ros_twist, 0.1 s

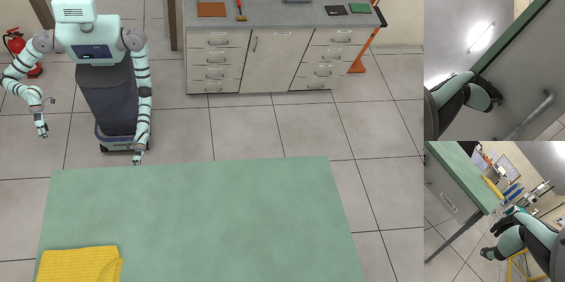R 523 -241 871, 25 3 -97, 96 10 26, 37, tips 13 15 105, 18 64 106, 3 64 106. L 708 199 723, 79 -7 -61, -61 5 -79, 0, tips 12 -35 103, 18 -42 105, 4 -39 103. Base. Camera 1409 453 2289, -48 10 -87, 9 99 6

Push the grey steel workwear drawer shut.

right_twist: {linear: {x: 0.005, y: -0.001, z: -0.003}, angular: {x: 0.00, y: 0.00, z: 0.00}}
right_gripper: {position: 0.039}
right_thumb: {thumb_x: -0.002, thumb_y: -0.016, thumb_z: 0.000}
right_index: {index_x: 0.001, index_y: 0.012, index_z: 0.000}
right_middle: {middle_x: 0.000, middle_y: 0.014, middle_z: 0.000}
left_twist: {linear: {x: -0.051, y: 0.001, z: 0.001}, angular: {x: 0.00, y: 0.00, z: 0.00}}
left_gripper: {position: 0.000}
left_thumb: {thumb_x: 0.003, thumb_y: 0.019, thumb_z: -0.005}
left_index: {index_x: 0.000, index_y: 0.000, index_z: 0.000}
left_middle: {middle_x: -0.009, middle_y: -0.011, middle_z: -0.002}
cmd_vel: {linear: {x: 0.000, y: 0.000}, angular: {z: 0.00}}
